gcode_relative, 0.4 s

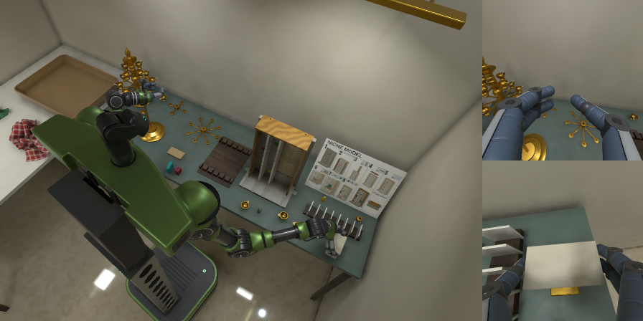R 552 -670 866, 8 -64 -77, -99 -12 -1, 97, tips 0 -58 145, 12 56 147, -12 56 146. L 501 436 1221, 91 25 -35, 26 -97 -1, 24, tips 0 21 145, 12 -20 147, -12 -20 146. Base. Camera -175 -521 2276, 47 30 -83, 61 -79 6

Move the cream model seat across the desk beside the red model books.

T1 G91 G1 X0.1 Y-0.1 Z13.0 A0.0 B0.0 C0.0 S79.0
T1 M100 (thumb) 0.0 23.7 -2.5
T1 M100 (index) 0.0 -19.7 -0.8
T1 M100 (middle) 0.0 -19.3 -0.9
T2 G91 G1 X0.0 Y0.0 Z0.0 A0.0 B0.0 C0.0 S24.1
